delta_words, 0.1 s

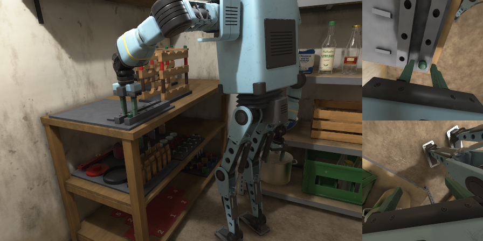R 559 740 1333, -14 99 -4, -93 -14 -34, 110. L -227 268 938, 0 100 0, 89 0 -46, 41. Base. Camera 1172, -1 32 95, 100 4 0

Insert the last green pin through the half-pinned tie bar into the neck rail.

R right 0 L left 1 down 6 B500500500
